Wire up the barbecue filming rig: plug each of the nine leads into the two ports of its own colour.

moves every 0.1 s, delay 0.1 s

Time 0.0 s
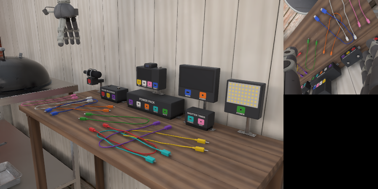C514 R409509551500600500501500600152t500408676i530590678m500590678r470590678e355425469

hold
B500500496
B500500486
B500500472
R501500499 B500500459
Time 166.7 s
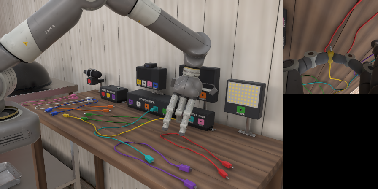C514 R535578461484599498463492407006t500484657i530599675m500513659r470597676e461468435

R448480517498469501500e465470501
R447481518498469501500e463472502
R447482518498469500500e462475501
R448482518498469500500
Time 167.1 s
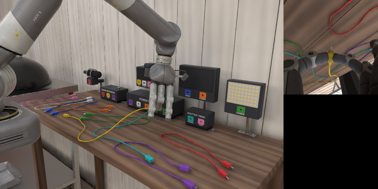C514 R512569469488599489509490401006t500484657i530597676m500513659r470594676e444454435

R448481517498470501500
R447481518498470501500
R448482518499469500500
R448482517499469500500
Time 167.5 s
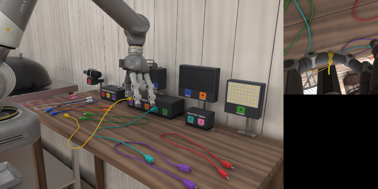C514 R489561477496598482553487416006t500484657i530597676m500513659r470594676e426444434

R448482517499470500500
R448482517499470500500
R448483518499470500500
R447486518499469499500
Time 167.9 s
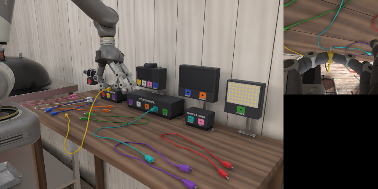C514 R466553485506598481586485451006t500484657i530597676m500513659r470594676e406438431

R448496517499468499500
R452515516499468499500
R458531515500468500500
R462540514501469500500
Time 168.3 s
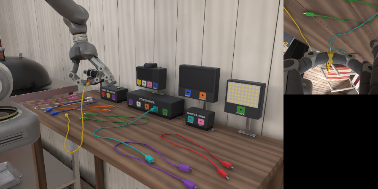C514 R444553492518597485598482498006t500484657i530597676m500513659r470595676e391436427

R463542513501470499500
R464544512501471499500
R466545512501472500500
R470547511501475500500
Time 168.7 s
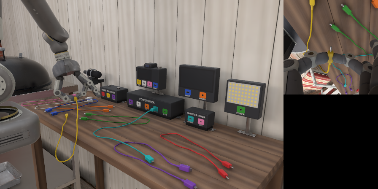C514 R427571499525597495588480544006t500484657i530597676m500513659r470595676e395437431

R476545509502480500500e532511535
R487537505502490501500
R496526501
R500516500501500501500
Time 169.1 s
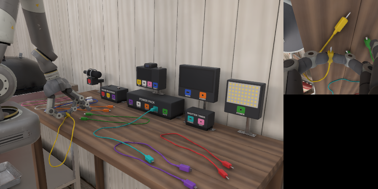C514 R417590503525597503571479567006t500484657i530597676m500513659r470595676e407441445

R500508500
hold
hold
hold
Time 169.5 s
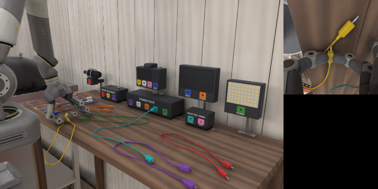C514 R417594503524597504571479567006t500484657i530597676m500513659r470595676e410443449

Ri500500499m500479488r500502499
Rt500506496i500505497m500488494r500512494
Rt500498499i500518489m500501499r500517491
Rt500494501i500522486m500507501r500522487
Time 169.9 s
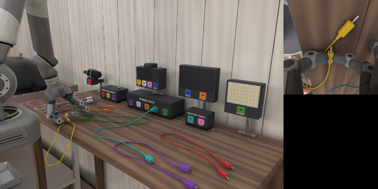C514 R417594503524597504571479567007t500484657i530598675m500514659r470598675e410443449

Rt500493501i500519487m500508501r500516489
Rt500493501i500513490m500507501r500513490
Rt500494501m500503500r500505496
Rr500505496
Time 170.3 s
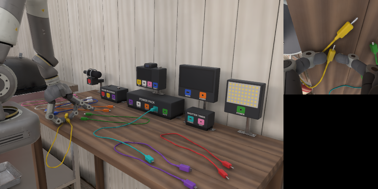C514 R417594503524597504571479567017t500479657i530619661m500520660r470618663e410443449

R500498500t500496502m500499500r500503497
R500491500
R500482500r500503497
R500473500t500501500
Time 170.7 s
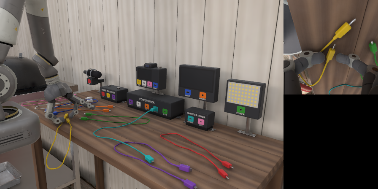C514 R417592503524597504571479567023t500475658i530624657m500521660r470622660e409442448

R500474500t500502499
R500486500t500503499
Rt500502500
hold
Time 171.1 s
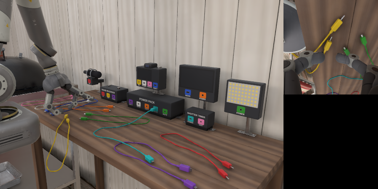C514 R417583503524597505571479567022t500475658i530624657m500521660r470622659e402438438

hold
hold
hold
hold
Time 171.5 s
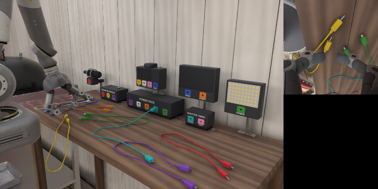C514 R417583503524597504571479567021t500477658i530624657m500521660r470622659e402438439

R507492494499500500500t500502500m500498500r500502498
R515485486499501499500t500503499i500498501m500495498r500501499
R527485475498503499500t500502500i500501500m500498500r500503498
R537488467497503499500t500505498i500498502m500493497r500501499
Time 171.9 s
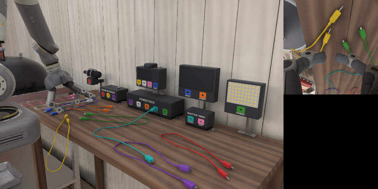C514 R421579498525597503572479567017t500478658i530623658m500518659r470621660e398437434

R542491463496503500500t500501500i500502499m500501501r500503497
R542493461496504499500t500499500
R542495462496504499500t500498501
R542497462496504499500
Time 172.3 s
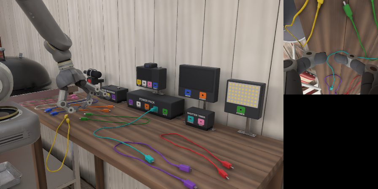C514 R440575482525597497575482564015t500479658i530625657m500518660r470624657e389436426

R543498461496504499500
R543499461495503498500
R543500461495503498500
R543500461496503499500
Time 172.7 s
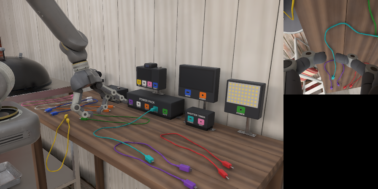C514 R458575464526596490578486560017t500479658i530625657m500519660r470625657e391436425

R543500462496503499500
R543500462495504498500
R543501462495504498500
R543503462496503499500
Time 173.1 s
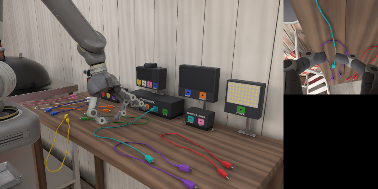C514 R477575447525595483582488557017t500479658i530625657m500519660r470625657e399436425

R544505462496503499500
R544507462495503498500
R542510463495503498500e537509495
R539513466496503499500
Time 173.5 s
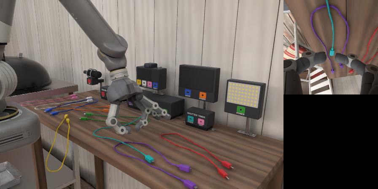C514 R496577429525594477584491553017t500479658i530625657m500519660r470625657e413439425

R526518478
R511521492
R502514500
R500505501499500499500
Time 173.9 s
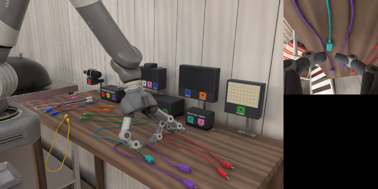C514 R505585421524593474585492551017t500479658i530625657m500519660r470625657e427443423

hold
hold
R500508502
R500516503
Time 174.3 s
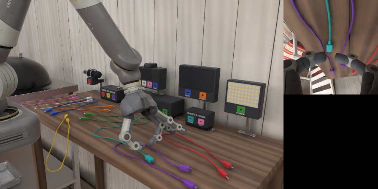C514 R505586421525593473585492551017t500479658i530625657m500519660r470625657e428444423

R500519503
R500517502
R499513500
R500509500
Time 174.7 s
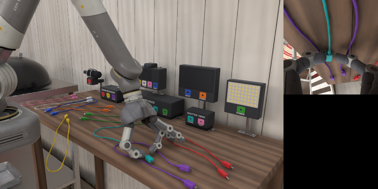C514 R505594422524593473585492551017t500479658i530625657m500519660r470625657e434447426

R500505500
hold
hold
hold
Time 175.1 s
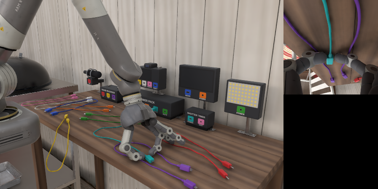C514 R505595422524593473585493551016t500479657i530625657m500519660r470625657e436448426

Rt500505500m500495500
hold
Rt500500501m500495500
Rt500501500m500498499
Rt500511494i500497503m500481489r500495504
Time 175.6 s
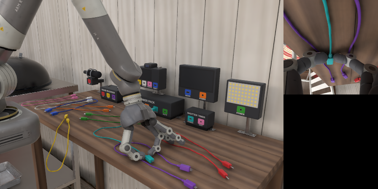C514 R504595422524593473585493551011t500481657i530625657m500516660r470625657e436448426

Rt500521487i500493506m500469476r500493506
R501500500t500526483i500492507m500464470r500493506
R501496500i500492507m500463470r500492506
R500490500t500527481i500492506r500492506
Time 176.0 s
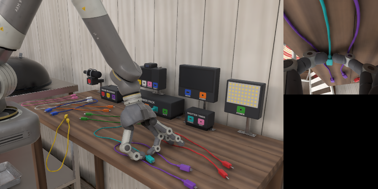C514 R505595422525593473585492551008t500481658i530622659m500513659r470619662e436448426

R500481500t500529479i500490507m500463470r500492506
R500477500t500525483i500492506m500477486r500492505
R500486500t500523485i500492505m500477487r500492505
Rt500525482i500492505m500473481r500492505
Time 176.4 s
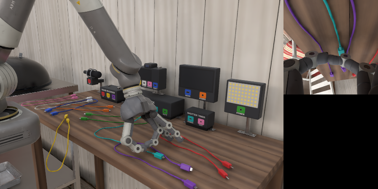C514 R505588422525593473585492551000t500486658i530612667m500503653r470610669e430445425

Rt500526480i500495503m500469477r500492505
Rt500526479i500495503m500469476r500493504
Ri500495502m500469476r500496502
Rt500519485i500501499m500478484r500504497
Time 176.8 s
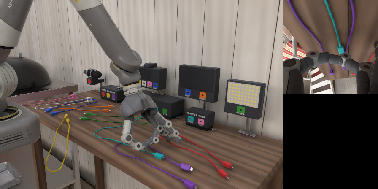C514 R505587422525593473585492551000t500487659i530604672m500504655r470600674e429444424

Rt500503494i500514491m500498498r500515491
Rt500490499i500518488m500516504r500516490
Rt500488499i500516489m500519505r500516489
Rt500490501i500512490r500513490
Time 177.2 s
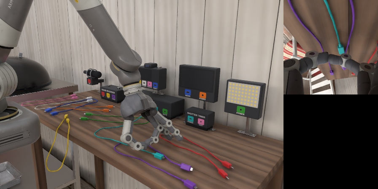C514 R505587422525593473585492551000t500485657i530613666m500506654r470611668e429444424

Rr500510491
Rt500498500m500502501
R500499500
R500493500t500501500r500505496
